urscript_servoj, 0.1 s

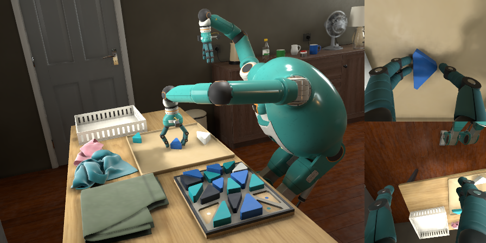R joints 84 131 -14 108 -44 116 120, 299 -400 1093, 0 0 -100, 0 100 0, 126, tips 0 -75 146, 12 74 147, -12 74 147. L joints 126 43 -89 79 -79 81 68, 577 38 790, 0 0 -100, 100 9 0, 56, tips 0 37 145, 12 -36 147, -12 -36 146. Torso joints 318. Base. Camera 717 1387 1361, -13 -94 -33, -98 16 -9
servoj([1.4610, 2.2803, -0.2478, 1.8897, -0.7761, 2.0199, 2.0895]) # right
rq_move(0) # right
set_thumb([0.000, -0.075, 0.146]) # right
set_index([0.012, 0.074, 0.147]) # right
set_middle([-0.012, 0.074, 0.147]) # right
servoj([2.1956, 0.7438, -1.5513, 1.3845, -1.3780, 1.4117, 1.1801]) # left
rq_move(142) # left
set_thumb([0.000, 0.037, 0.145]) # left
set_index([0.012, -0.036, 0.147]) # left
set_middle([-0.012, -0.036, 0.146]) # left
set_torso([0.318])
set_base([0.000, 0.000, 0.0000])

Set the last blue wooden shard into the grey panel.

rq_move(144) # left
set_thumb([0.000, 0.035, 0.145]) # left
set_index([0.012, -0.033, 0.147]) # left
set_middle([-0.012, -0.034, 0.146]) # left
